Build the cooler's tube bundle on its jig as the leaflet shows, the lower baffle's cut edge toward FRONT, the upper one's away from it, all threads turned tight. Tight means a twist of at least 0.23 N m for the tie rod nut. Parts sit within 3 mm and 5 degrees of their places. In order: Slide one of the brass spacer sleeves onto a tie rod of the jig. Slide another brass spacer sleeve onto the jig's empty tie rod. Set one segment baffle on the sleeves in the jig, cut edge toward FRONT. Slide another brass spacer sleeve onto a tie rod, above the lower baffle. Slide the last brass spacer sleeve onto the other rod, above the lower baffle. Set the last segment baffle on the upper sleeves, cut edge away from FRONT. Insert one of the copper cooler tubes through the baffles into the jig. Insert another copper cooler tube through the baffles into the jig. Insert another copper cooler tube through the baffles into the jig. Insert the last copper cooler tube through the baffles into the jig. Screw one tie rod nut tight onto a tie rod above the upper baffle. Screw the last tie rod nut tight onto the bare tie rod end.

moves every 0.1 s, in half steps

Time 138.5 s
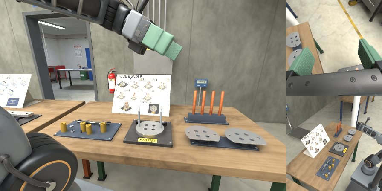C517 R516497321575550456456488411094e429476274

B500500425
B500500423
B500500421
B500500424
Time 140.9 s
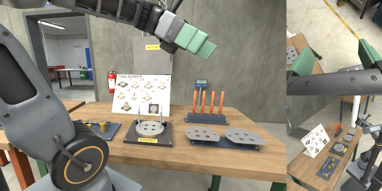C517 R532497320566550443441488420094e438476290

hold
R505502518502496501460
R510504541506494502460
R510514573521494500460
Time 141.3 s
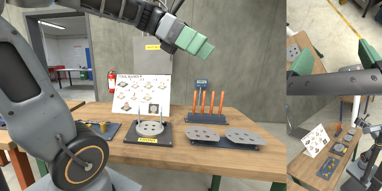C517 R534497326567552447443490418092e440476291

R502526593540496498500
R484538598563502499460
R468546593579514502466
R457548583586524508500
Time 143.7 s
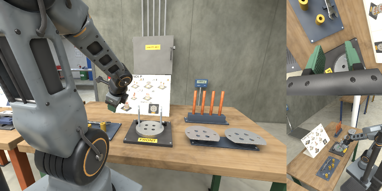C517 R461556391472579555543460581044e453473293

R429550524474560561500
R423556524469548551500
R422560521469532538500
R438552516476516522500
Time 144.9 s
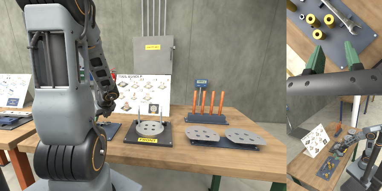C517 R442572397460580544574500567044e458472315

R491502508500496500489
R481506519500490500500
R469510532501474503500
R460512540501460503500
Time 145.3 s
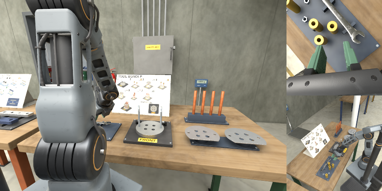C517 R437573402454580539565500576034e458473321

R455514542501454503500
R456512540501456503500
R468510530501468503500
R482508517502484501500
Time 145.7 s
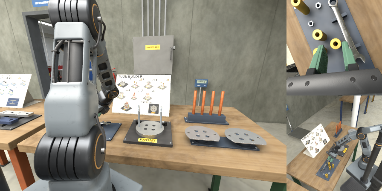C517 R429576410444579525542501591033e457477336

R491504508502494501500
hold
hold
hold
hold
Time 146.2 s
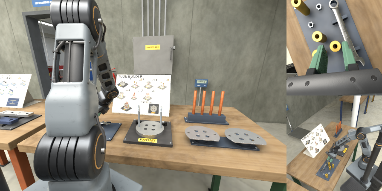C517 R429576410444579525540500592033e457477337

R495514503
R490528505
R490532505
R492528504
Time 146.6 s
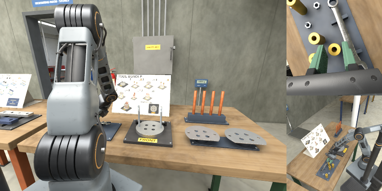C517 R427582411444579525540500592033e456479341

R495526503
R495526503
R495524503
R496522501
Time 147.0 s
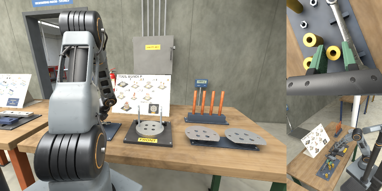C517 R426587412444579525540500592033e456481346

hold
R500504500
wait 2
R500500500500500500467
hold
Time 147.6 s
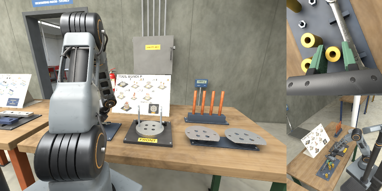C517 R426588412444579525540500592033e456482347

hold
hold
hold
hold
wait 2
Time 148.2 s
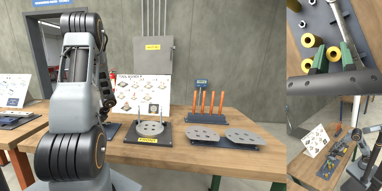C517 R426588412444579525540500592028e456482347

R500482500
R504460499500502500500
R521432498500514500500
R544414495499528502500
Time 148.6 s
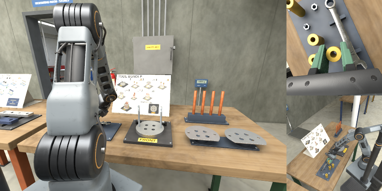C517 R429578412446579528547500588028e456479340

R567412494499542502500
R584422493500552500500
R594432494500556500500
R601438492500556500500
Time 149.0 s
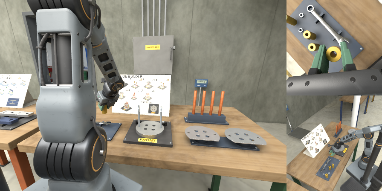C517 R446562410459578547576500566028e459473321

R608446490500556500500
R611450489500558500500
R612456490501558498500
R615460488501558498500
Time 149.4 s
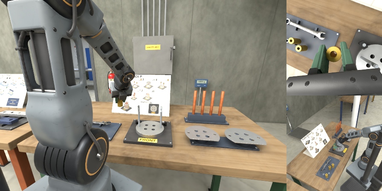C517 R470552407481578560595500530028e457472307

R615466488500554500500
R609474488500546500500
R585486491501528498500
R557498493499514497500
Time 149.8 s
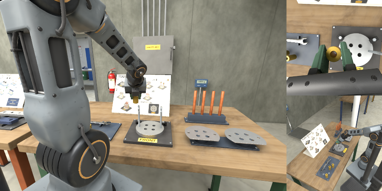C517 R489548404498578563600500504028e456472305

R528502496
hold
R502500501
hold
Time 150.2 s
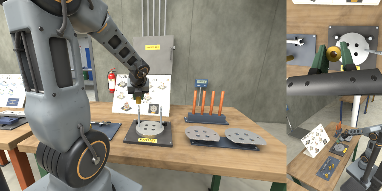C517 R491548404499578562600500502028e456472306

hold
R500504500
R499510502501500498500
R499516502
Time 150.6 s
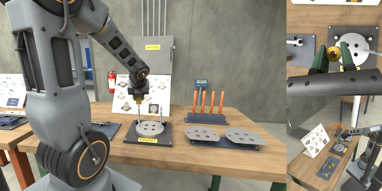C517 R492550405500578562600499502028e457472306

R500518500
R500520500
R500524500
R500534500
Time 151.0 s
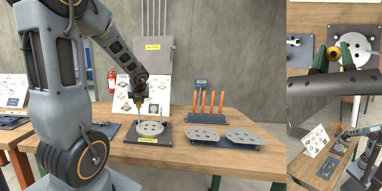C517 R491555405500578562600499502028e458472309

R500544500
R499558502502500501500
R499574502
R499580502
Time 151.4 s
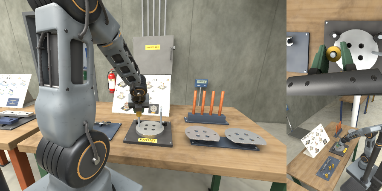C517 R491568404499578562600499502028e462472316

R501576503
R501560503
R501542503
R501528503
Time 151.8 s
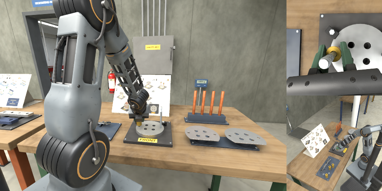C517 R491580404499579562600499502028e467474326

R501518503
R501508504
hold
hold
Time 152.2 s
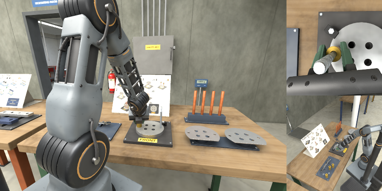C517 R491582404499579562600499502028e468475328

R501500504502500501517
hold
R501500504500500500500
hold
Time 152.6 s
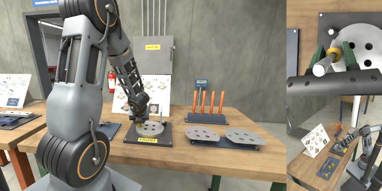C517 R491582405499579562600499502040e468475328

hold
hold
hold
hold
R499484489
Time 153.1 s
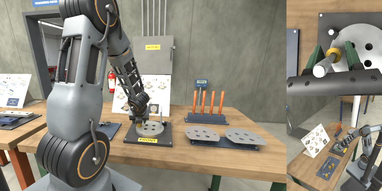C517 R491582404499579562600499502045e468475328

R500464479
R500436466
R497416457500498500500
R480408452498490499500
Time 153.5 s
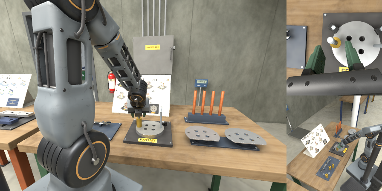C517 R491567397499578563600499503045e461472314

R456414453496480501500
R425440464496472501500
R398466476498466499500
R383492492498462499500
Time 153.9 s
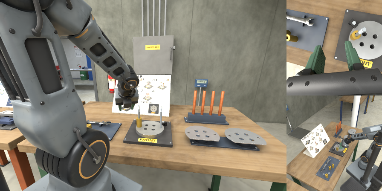C517 R474556391487579560597498524045e451473295

R380510500497460501500
R381526506497460501500
R384536509497460501500
R387544512497460501500
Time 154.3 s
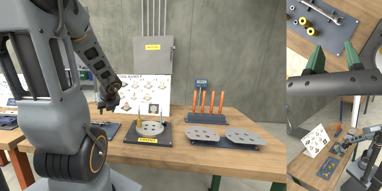C517 R449562393471580552587499550045e456472297

R390550515500462500500
R398556516500466500500
R411560516499470502500
R439552514499480502500
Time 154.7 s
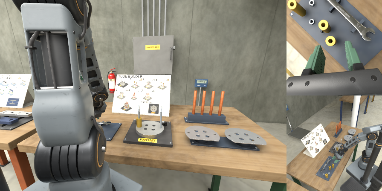C517 R430574396460581544573499568045e457472314

R463540509
R484522503
R496510501500498500500
R500502500
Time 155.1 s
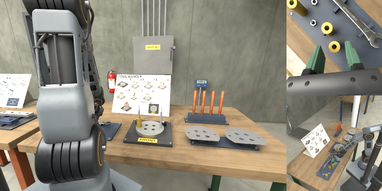C517 R427578397459581542571499570045e455473322

hold
R499502502
R497514503
R494526505
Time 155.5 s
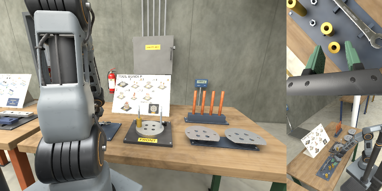C517 R426580398459581542571499570045e455473323

R492538506
R494542506
R494538506
R496530505502500501500
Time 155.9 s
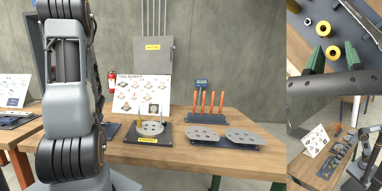C517 R425588399459581542571499570045e453476332

R497516501
R500506500
hold
hold
R500500500500500500460
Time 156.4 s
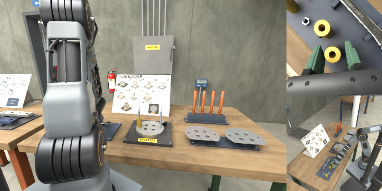C517 R425590399459581542571499570045e453476335

R500498500500500500460
R500500500500500500460
R500500500500500500460
hold
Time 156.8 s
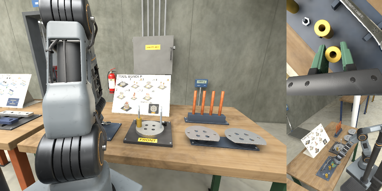C517 R425590399459581542571499570028e453476335

hold
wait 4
R500484500
R504464499
R519438500500506500500
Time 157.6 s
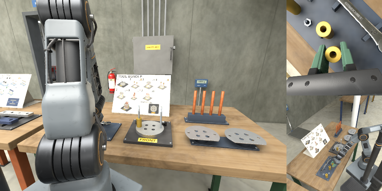C517 R425586399459581542571499570028e453475331

R538422499498512499500
R561420500500520500500
R579424502500528500500
R591434504500534500500
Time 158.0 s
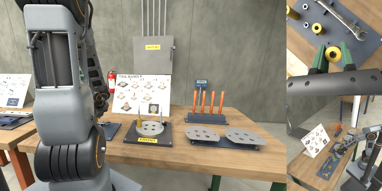C517 R437570399465580548580499560028e457472313

R596440503500536500500
R600446502500536500500
R602450503501536498500
R606456504501538498500
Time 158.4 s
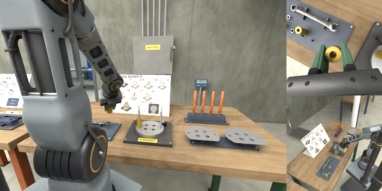C517 R457559399478580556592499538028e456472301

R608460503502538501500
R608464503502536501500
R610466504501536498500
R613470502501536498500
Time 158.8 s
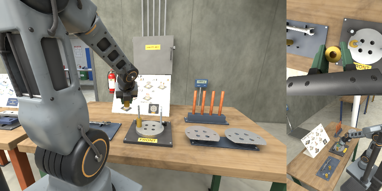C517 R479551400493579560599499513028e454472300

R613476502501536498500
R613482500502538501500
R613488502502536501500
R611496502501530498500
